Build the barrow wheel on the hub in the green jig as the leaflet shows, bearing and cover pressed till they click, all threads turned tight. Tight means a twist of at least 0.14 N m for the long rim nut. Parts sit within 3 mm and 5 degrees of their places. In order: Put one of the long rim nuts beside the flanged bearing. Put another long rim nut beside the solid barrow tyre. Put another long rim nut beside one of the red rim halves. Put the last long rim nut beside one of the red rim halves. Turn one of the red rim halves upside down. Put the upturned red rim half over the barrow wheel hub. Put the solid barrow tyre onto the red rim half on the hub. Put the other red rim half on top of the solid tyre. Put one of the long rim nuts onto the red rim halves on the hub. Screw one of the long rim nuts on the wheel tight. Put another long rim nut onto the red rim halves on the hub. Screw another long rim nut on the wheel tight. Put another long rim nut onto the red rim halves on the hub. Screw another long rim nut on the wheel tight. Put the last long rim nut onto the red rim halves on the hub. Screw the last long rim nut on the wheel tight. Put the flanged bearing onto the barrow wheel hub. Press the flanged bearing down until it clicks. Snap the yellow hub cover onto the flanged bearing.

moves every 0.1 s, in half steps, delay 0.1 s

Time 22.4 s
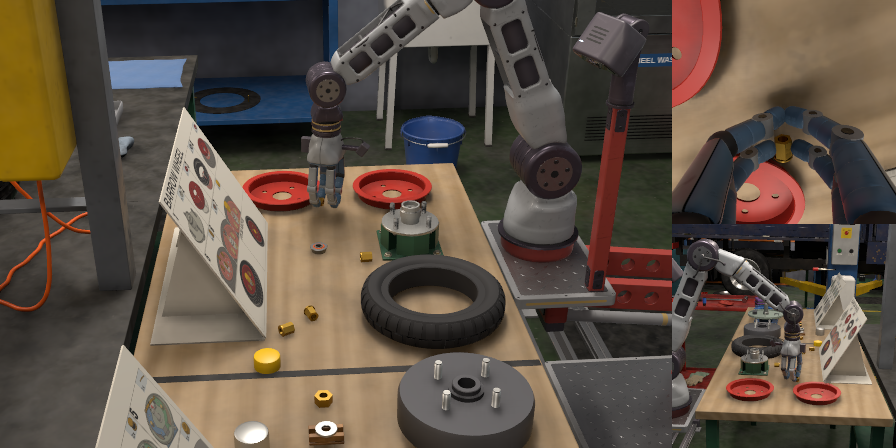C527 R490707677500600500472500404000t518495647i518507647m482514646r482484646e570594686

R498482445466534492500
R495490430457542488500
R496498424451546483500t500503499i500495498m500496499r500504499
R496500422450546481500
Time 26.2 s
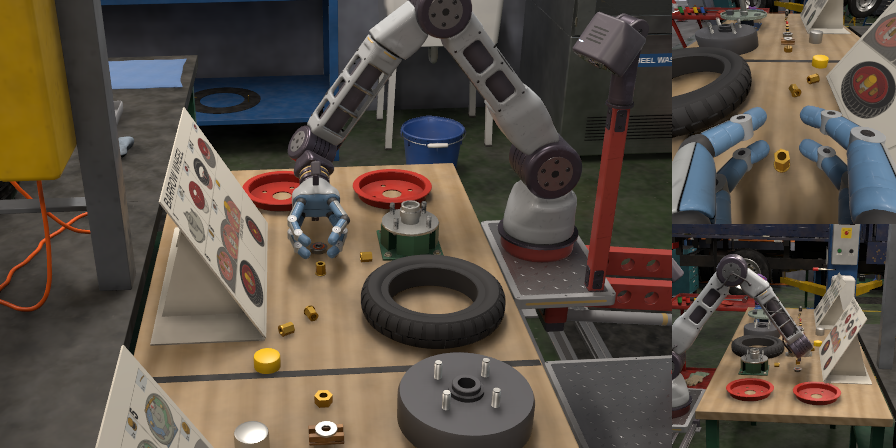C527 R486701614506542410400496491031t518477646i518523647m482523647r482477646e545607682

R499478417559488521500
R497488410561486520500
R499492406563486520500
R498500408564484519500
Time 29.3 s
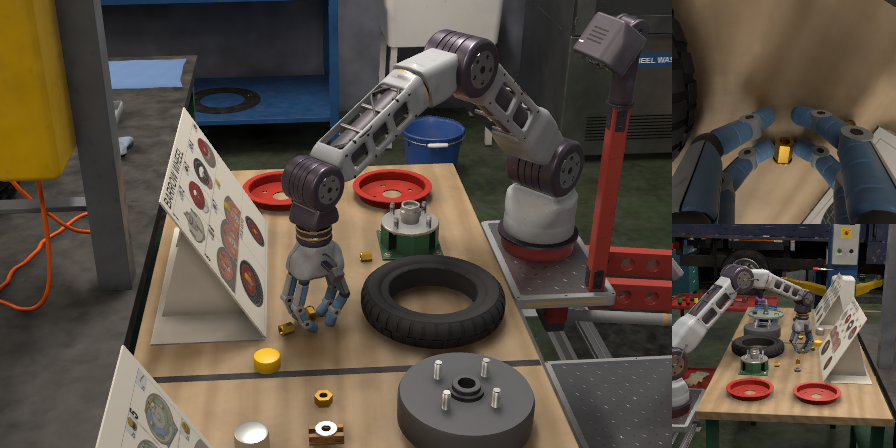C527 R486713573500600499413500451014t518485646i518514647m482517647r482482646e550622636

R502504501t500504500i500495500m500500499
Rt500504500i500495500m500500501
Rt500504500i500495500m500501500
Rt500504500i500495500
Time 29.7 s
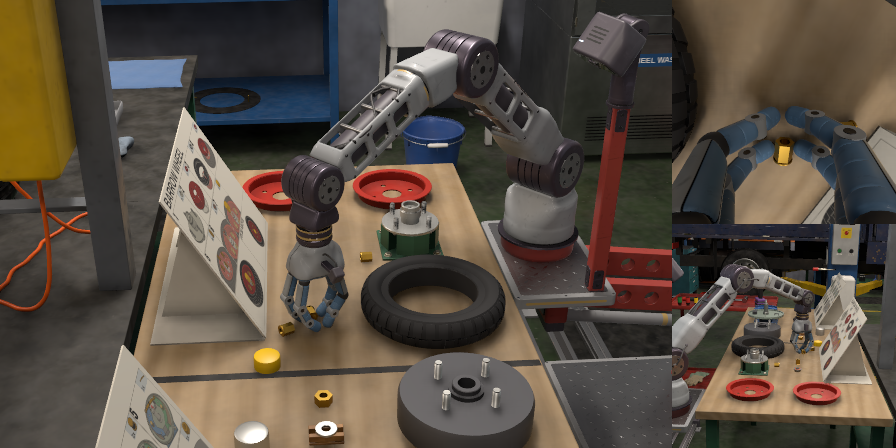C527 R486713573500600499413500452003t518490646i518509647m482517646r482482646e550622636

Rt500504500i500497500
Rt500501500i500497499m500498500r500502500
Rt500503498i500493497m500494498r500506498
Rt500503498
Rm500494499r500505499
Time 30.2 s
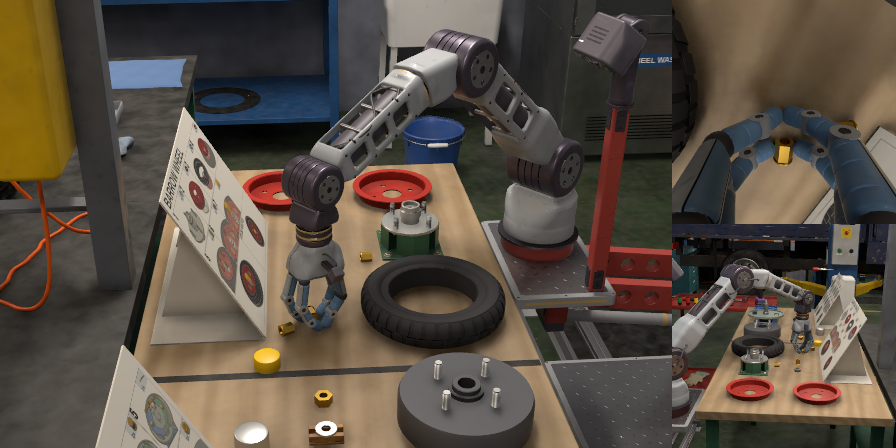C527 R486713573500600499413500452000t518493646i518505647m482516646r482483646e550621636

Rm500495499
hold
hold
hold
hold
hold
Rt500503499i500495498
hold
Rt500502499
hold
hold
hold
hold
hold
hold
Ri500496498
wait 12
Rt500502499
hold
hold
hold
hold
hold
R500490500
R499478502
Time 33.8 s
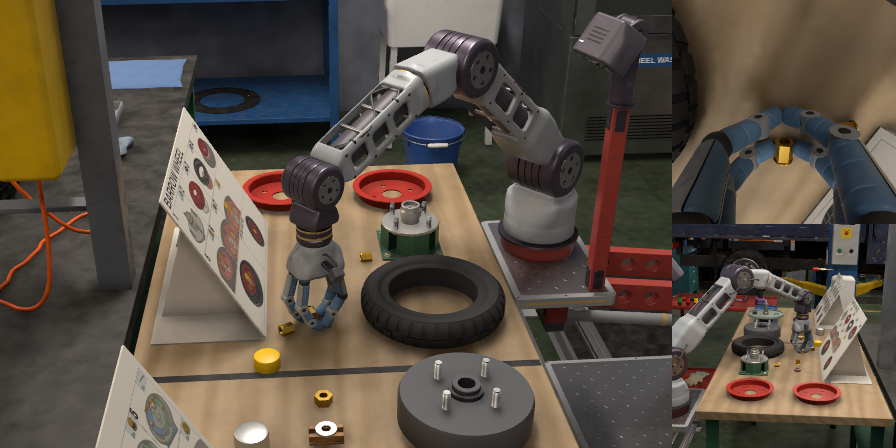C527 R486713573500600499413500451000t518492646i518505646m482516646r482483646e550622636

R500470504494500498500
R502474512488502497500
R503480523477504492500
R507486535464506487500
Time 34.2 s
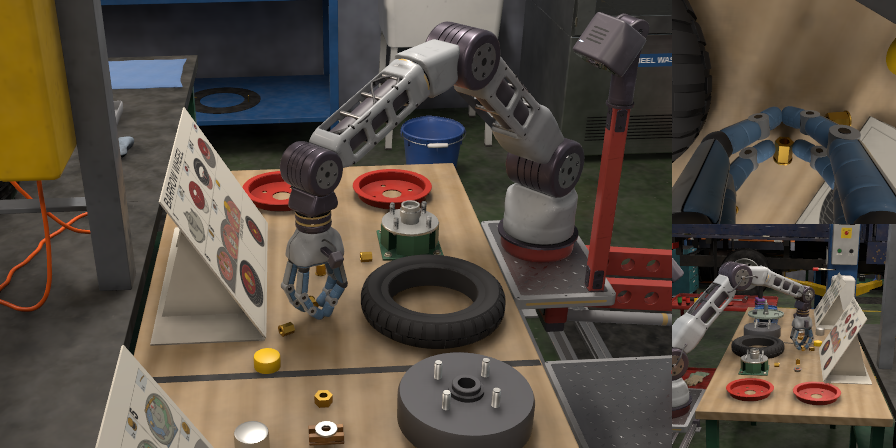C527 R486709574501600495412499452000t518492646i518505646m482516646r482483647e551619639

R508490547452506480500
R509492554443508476500
R508494558439508474500
R511494557439508474500
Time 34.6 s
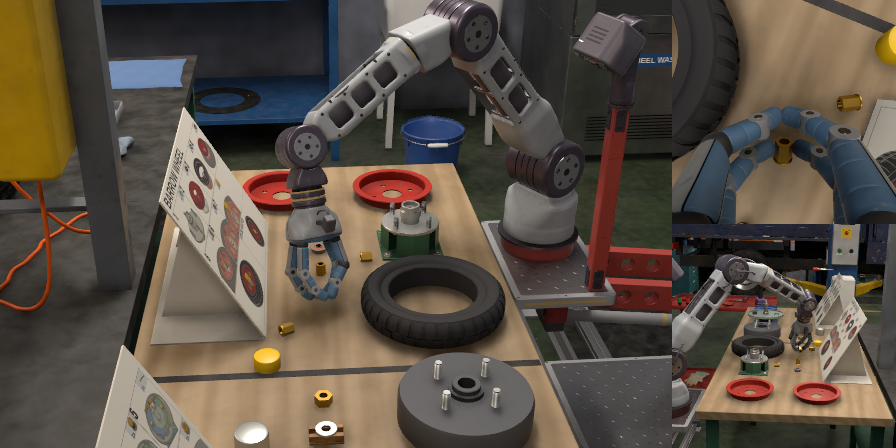C527 R488706582513592464410496457000t518492646i518505646m482516646r482483647e552610654

R511496557438508471500i500497498
R509496556438506471500
R508496553442504473500
R510498548447504475500
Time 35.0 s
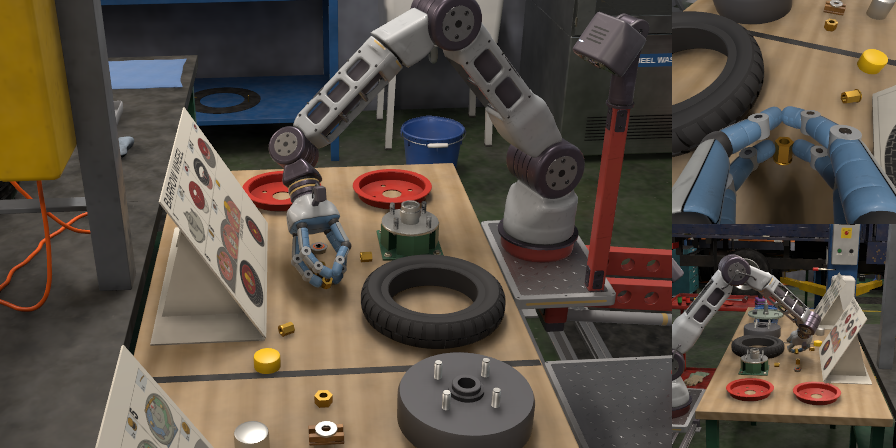C527 R491704594526559424406496465000t518492646i518505646m482516646r482483647e547609667

R508502538457504479500
R503510528470502485500
R503518514482500490500
R502524505
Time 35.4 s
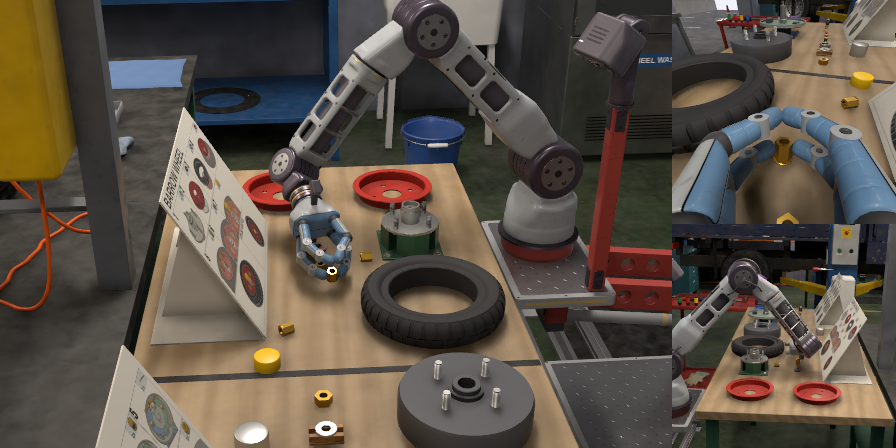C527 R492704601530533410405499468000t518492646i518505646m482516646r482483647e538614673

R502526501
R500524500
R500516500i500496499
hold
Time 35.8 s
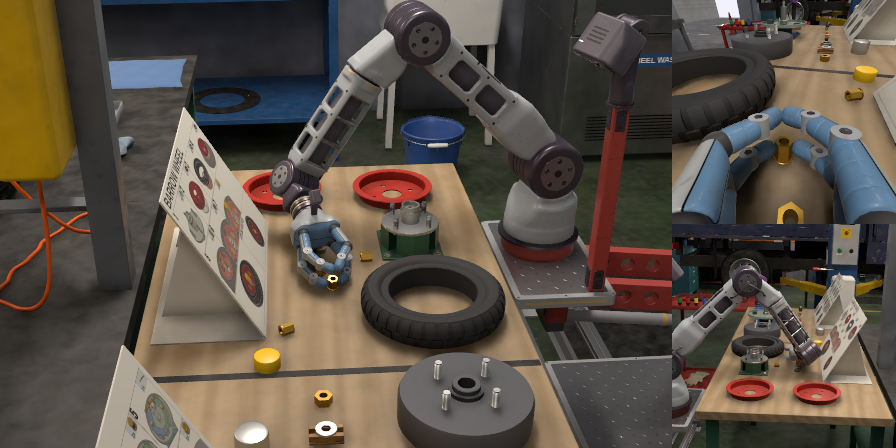C527 R493709601530531410405500468000t518492646i518505646m482515646r482483647e534618673

hold
Rt500502499
Ri500496498
Rt500500499i500499499m500497499r500503499
Rt500493500i500508500m500501500r500499499
Rt500486501i500517501m500506501r500496500
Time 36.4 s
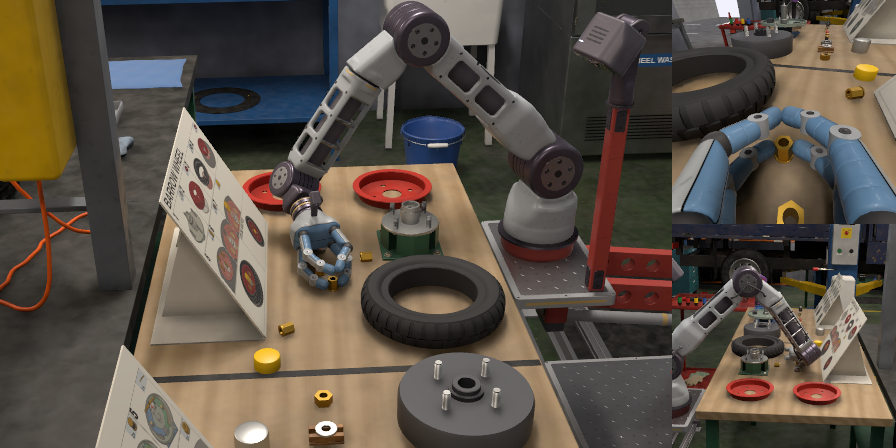C527 R493709601531531410405500468000t518491646i518505646m482516646r482483647e534618673

Rt500486501i500518501m500507500r500495500
Rm500506500r500495500
Ri500506500r500497500
Rm500501500
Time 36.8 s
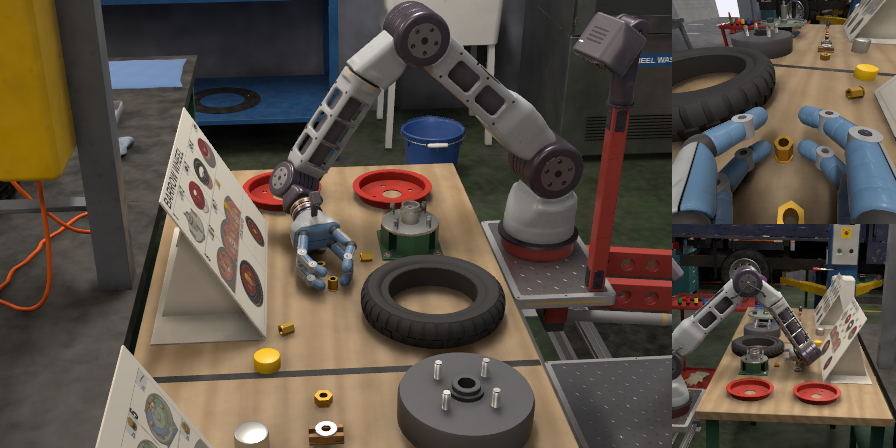C527 R493709601531531410405500468030t518477647i518523647m482522646r482478646e534618673

hold
Rt500501500i500499500
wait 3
R497474503500498504500
R493450506502496512500t500499500i500501500m500501500r500499500
R491446496508490527500
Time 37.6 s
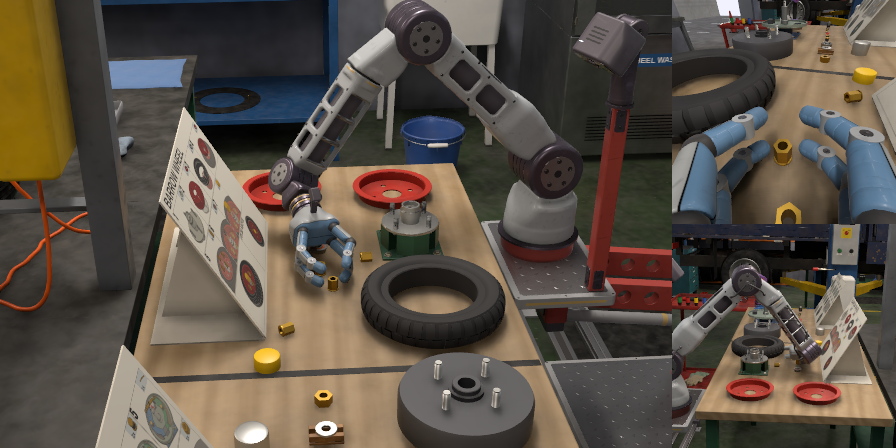C527 R493708601531531410405499467029t518478647i518523647m482523646r482477646e535617673

R489462480516484544500
R487472464518478554500
R485480459521472559500
R484486456523468558500
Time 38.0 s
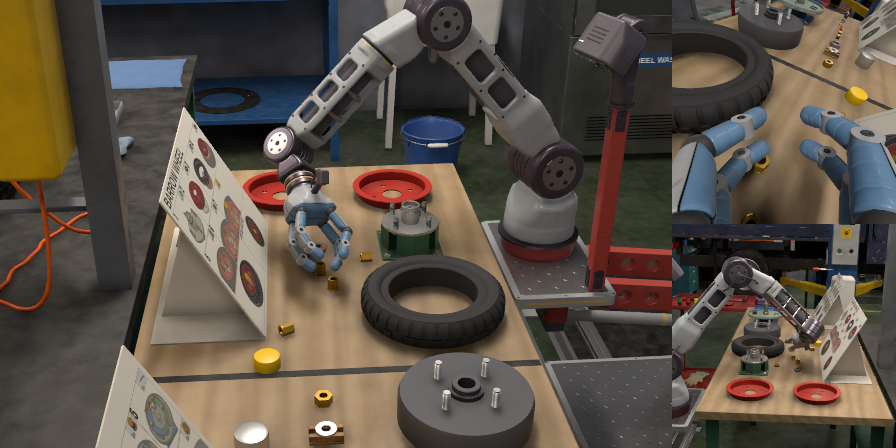C527 R490699597529551419416473453031t518477647i518523647m482523647r482477646e543610672

R483488454522466555500
R481494453523464553500
R484496452524460551500
R484498452525456548500
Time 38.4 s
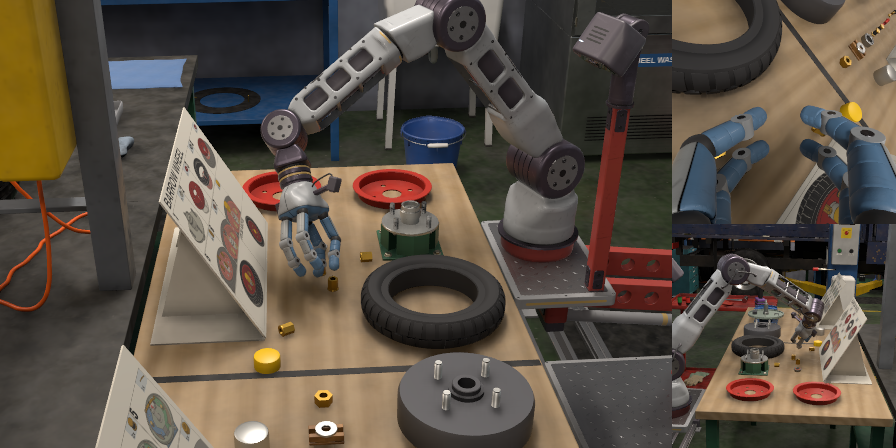C527 R486697588522574436447454428031t518477647i518524647m482523647r482477646e548608665

R483500454527454544500
R483502454528452540500
R485506454529450539500
R486512457529448534500
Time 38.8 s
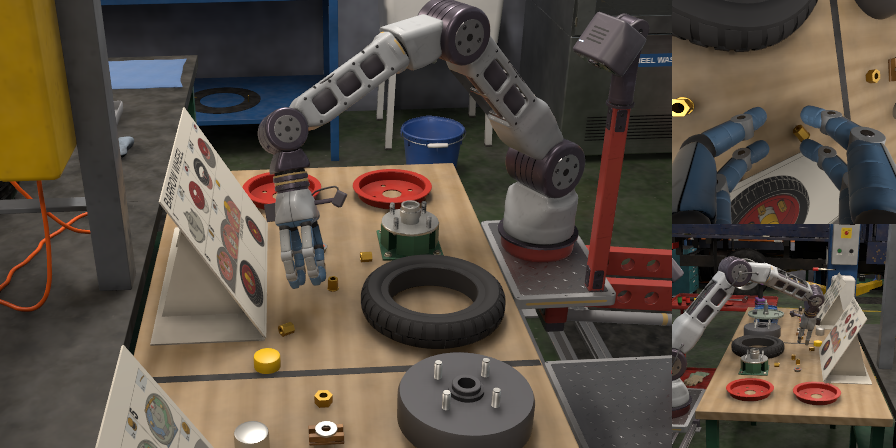C527 R482698579515590460491461408031t518477647i518524647m482523647r482477646e549612655

R487516460530448530500
R486524461532448527500
R489526465532448522500
R491526475528456516500
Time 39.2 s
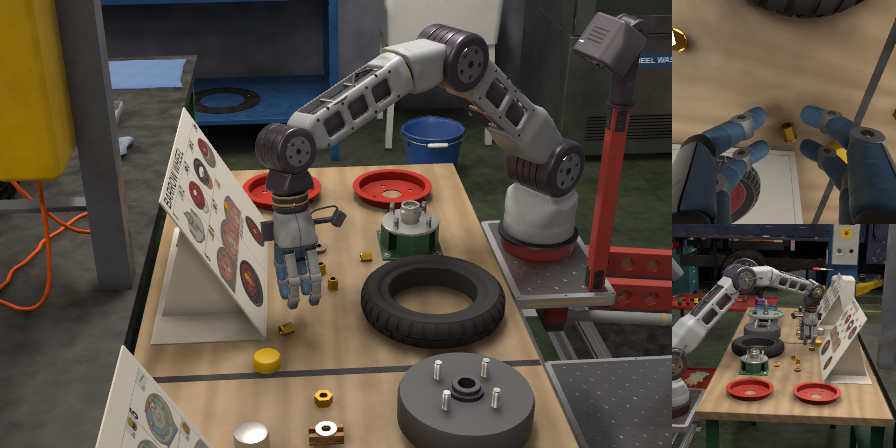C527 R478702571505599485534485407031t518477647i518524647m482523647r482477646e547621642

R494522482521466511500
R498512490513482506500
hold
R500500500
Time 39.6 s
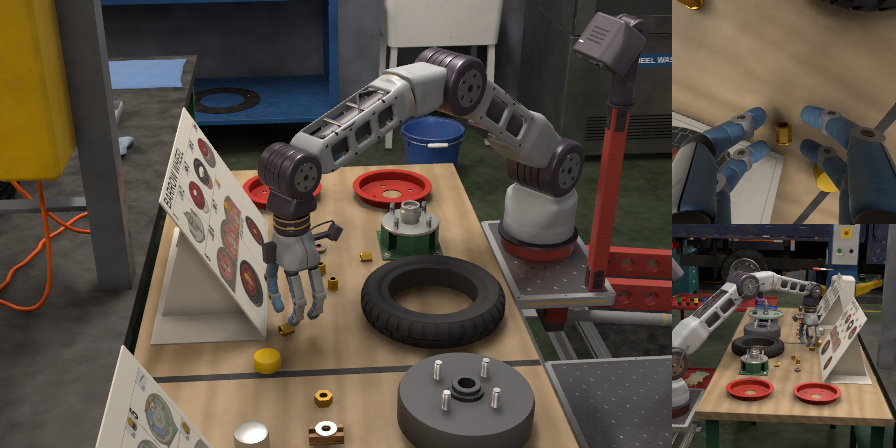C527 R477706568501600500553499415031t518477647i518524647m482523647r482477646e545629633

hold
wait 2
R503516503500498500500
R505530504501496503500
R503536503501496503500
